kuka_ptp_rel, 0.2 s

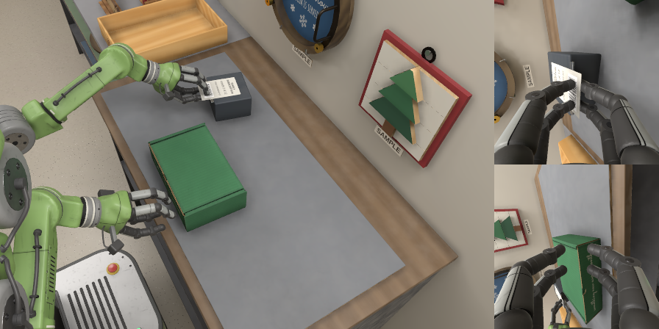R joints -67 -63 26 140 94 104 40, 317 -149 117, 81 -12 -57, -56 12 -82, 32, tips 19 -24 146, 18 24 147, -18 24 146, -18 -24 146. L joints 9 -32 55 85 42 -67 -10, 583 192 87, 79 -21 -57, -55 15 -82, 1, tips 18 8 147, 18 -10 147, -18 -10 147, -18 6 147. Torso joints 673. Base. Camera 225 -621 904, 33 51 -80, 86 -51 3

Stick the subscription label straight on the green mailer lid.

R: GRIP(31.7)
L: PTP_REL {A1 -0.19, A2 -0.06, A3 0.76, A4 0.29, A5 -0.08, A6 -0.86, A7 0.86}
L: GRIP(0.0)
L: SET_thumb({thumb_x 0.0, thumb_y -5.1, thumb_z -1.6})
L: SET_index({index_x 0.0, index_y 6.6, index_z -2.3})
L: SET_middle({middle_x 0.0, middle_y 6.7, middle_z -2.7})
L: SET_ring({ring_x 0.0, ring_y -6.6, ring_z -2.6})
